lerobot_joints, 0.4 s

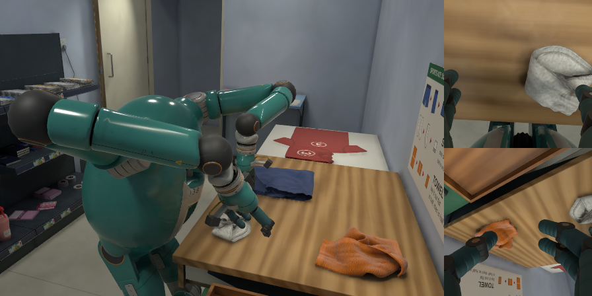R joints 41 123 -29 120 143 -51 -140, 393 -315 1061, 26 49 -83, -88 48 1, 46, tips 0 -32 146, 12 31 147, -12 31 146. L joints 111 43 -81 129 -82 81 18, 293 28 957, 0 2 -100, -2 -100 -2, 126, tips 0 75 146, 12 -74 147, -12 -74 147. Torso joints 457. Base. Camera 512 -995 1476, -26 91 -33, 96 29 3
{"right_j1.pos": 41.2, "right_j2.pos": 122.8, "right_j3.pos": -28.8, "right_j4.pos": 120.3, "right_j5.pos": 143.2, "right_j6.pos": -50.9, "right_j7.pos": -139.9, "right_grip.pos": 36, "right_thumb_x.pos": 0.0, "right_thumb_y.pos": -32.0, "right_thumb_z.pos": 145.7, "right_index_x.pos": 11.5, "right_index_y.pos": 30.6, "right_index_z.pos": 146.6, "right_middle_x.pos": -11.5, "right_middle_y.pos": 30.9, "right_middle_z.pos": 146.5, "left_j1.pos": 111.0, "left_j2.pos": 43.3, "left_j3.pos": -80.6, "left_j4.pos": 129.0, "left_j5.pos": -82.2, "left_j6.pos": 80.7, "left_j7.pos": 17.6, "left_grip.pos": 100, "left_thumb_x.pos": 0.0, "left_thumb_y.pos": 75.1, "left_thumb_z.pos": 145.6, "left_index_x.pos": 11.5, "left_index_y.pos": -73.8, "left_index_z.pos": 146.5, "left_middle_x.pos": -11.5, "left_middle_y.pos": -74.1, "left_middle_z.pos": 146.6, "t1.pos": 457.5, "forward.pos": 0.0, "left.pos": 0.0, "turn_left.pos": 0.0}

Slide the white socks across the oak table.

{"right_j1.pos": 49.0, "right_j2.pos": 122.8, "right_j3.pos": -39.2, "right_j4.pos": 117.2, "right_j5.pos": 147.7, "right_j6.pos": -54.4, "right_j7.pos": -150.5, "right_grip.pos": 36, "right_thumb_x.pos": 0.0, "right_thumb_y.pos": -31.9, "right_thumb_z.pos": 145.6, "right_index_x.pos": 11.5, "right_index_y.pos": 30.6, "right_index_z.pos": 146.5, "right_middle_x.pos": -11.5, "right_middle_y.pos": 30.3, "right_middle_z.pos": 146.4, "left_j1.pos": 111.9, "left_j2.pos": 29.6, "left_j3.pos": -81.7, "left_j4.pos": 121.6, "left_j5.pos": -84.5, "left_j6.pos": 80.2, "left_j7.pos": 15.1, "left_grip.pos": 100, "left_thumb_x.pos": 0.0, "left_thumb_y.pos": 75.3, "left_thumb_z.pos": 144.9, "left_index_x.pos": 11.5, "left_index_y.pos": -73.7, "left_index_z.pos": 146.6, "left_middle_x.pos": -11.5, "left_middle_y.pos": -74.0, "left_middle_z.pos": 146.7, "t1.pos": 458.3, "forward.pos": 0.1, "left.pos": 0.1, "turn_left.pos": 0.0}
